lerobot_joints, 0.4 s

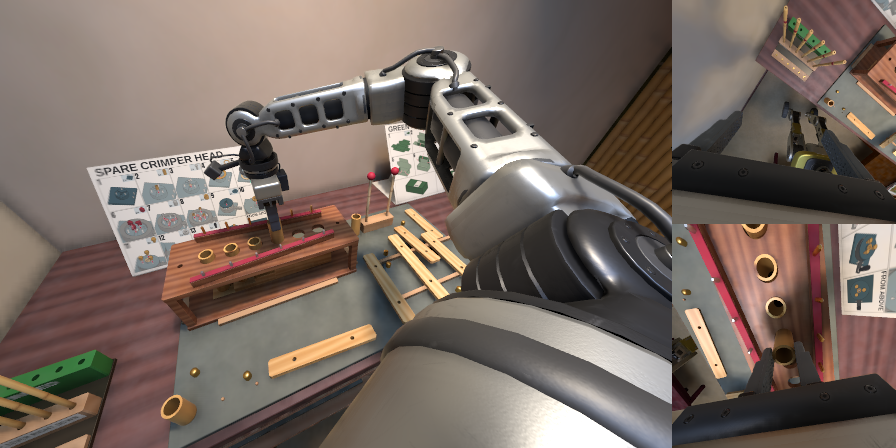R joints 110 46 -115 94 -77 79 -24, 476 -245 198, -1 0 -100, 92 -39 -1, 29. L joints -14 136 38 95 136 -99 30, 371 291 454, 0 0 -100, 0 -100 0, 110. Torso joints 478. Base. Head -46 40. Camera 99 -61 520, 53 -55 -64, -72 -70 0
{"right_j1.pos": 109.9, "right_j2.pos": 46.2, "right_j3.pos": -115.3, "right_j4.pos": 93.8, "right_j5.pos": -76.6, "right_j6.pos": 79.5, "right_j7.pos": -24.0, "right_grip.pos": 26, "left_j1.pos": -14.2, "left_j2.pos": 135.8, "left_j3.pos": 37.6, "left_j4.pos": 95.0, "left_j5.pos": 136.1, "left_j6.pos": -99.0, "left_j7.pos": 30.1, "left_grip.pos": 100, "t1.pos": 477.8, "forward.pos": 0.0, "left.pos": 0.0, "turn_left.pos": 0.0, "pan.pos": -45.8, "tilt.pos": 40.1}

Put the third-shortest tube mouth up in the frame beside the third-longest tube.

{"right_j1.pos": 104.9, "right_j2.pos": 45.8, "right_j3.pos": -116.5, "right_j4.pos": 93.6, "right_j5.pos": -80.0, "right_j6.pos": 74.5, "right_j7.pos": -23.4, "right_grip.pos": 17, "left_j1.pos": -14.2, "left_j2.pos": 135.8, "left_j3.pos": 37.6, "left_j4.pos": 94.9, "left_j5.pos": 136.1, "left_j6.pos": -99.0, "left_j7.pos": 30.1, "left_grip.pos": 100, "t1.pos": 477.8, "forward.pos": -0.2, "left.pos": -0.1, "turn_left.pos": 0.0, "pan.pos": -45.7, "tilt.pos": 40.1}
